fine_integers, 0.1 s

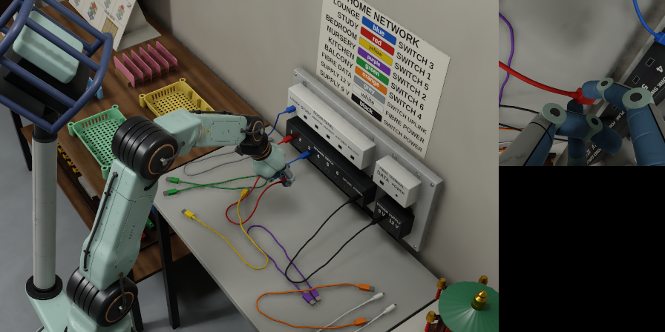R 534 90 158, 45 -6 -89, 88 -11 46, 19, tips 0 28 102, 13 1 144, -12 -2 142. Base. Camera -269 -919 1465, 40 59 -70, 83 -56 1
53390,8982,15762,20673,18142,4354,1943,0,2820,10183,1265,140,14362,-1210,-166,14231,0,0,0

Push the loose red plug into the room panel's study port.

51446,11671,19962,20087,18909,4540,1580,0,2809,10240,-1016,-382,12966,854,-107,13211,-2,-2,0
